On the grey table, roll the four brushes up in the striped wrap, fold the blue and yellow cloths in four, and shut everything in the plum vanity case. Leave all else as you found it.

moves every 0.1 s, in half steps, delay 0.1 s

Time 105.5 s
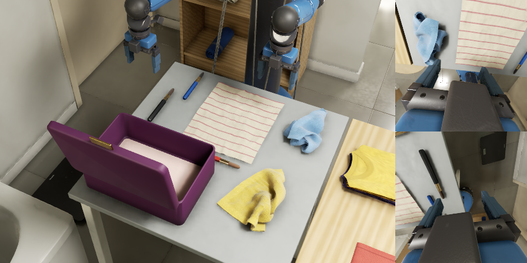C548 R453779578500600500413500549094e488729649 L560767545500600500413500549094e591734614

hold
B502501500
B507505500
B515510500
B522515500
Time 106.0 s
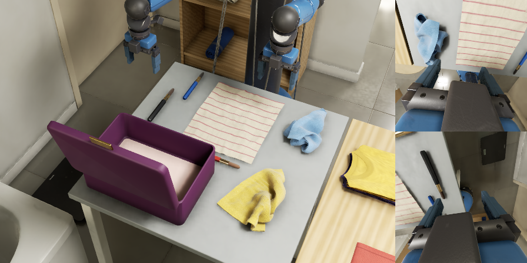C548 R453779577500600500413500549094e488729648 L560767543500600500413500549094e592734612

B527519500
B531521500
B532522500
B532522500
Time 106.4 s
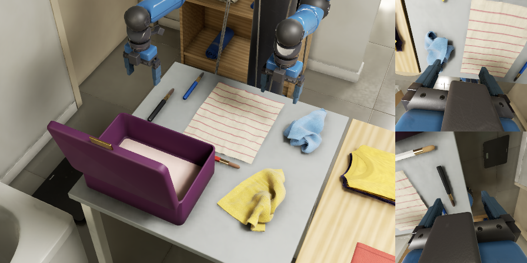C548 R454779561500600500413500549094e490729634 L562767527500600500413500549094e593734599

B530520500
B526518500
B520514500
B515510500
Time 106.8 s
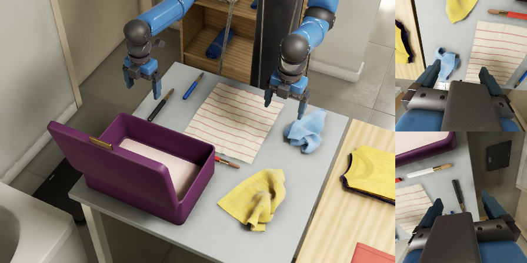C548 R456779545500600500413500549094e491729618 L563767512500600500413500549094e594734582

B508505500
hold
hold
R502498508500500500460 L494498506498504501460 B500500500
